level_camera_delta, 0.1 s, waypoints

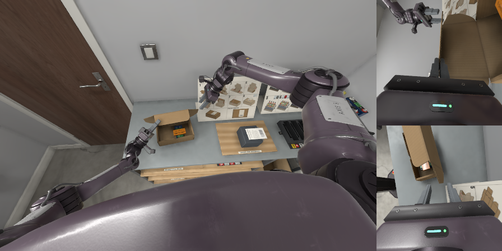R 77 559 493, -44 90 -4, -3 3 100, 40. L -170 596 394, 64 -29 71, -10 89 45, 2. Base. Head -12 58. Camera 780, 0 85 53, 100 0 0

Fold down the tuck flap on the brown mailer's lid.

R496502514503487505500 L495472514427501484498 B500500500 E503500
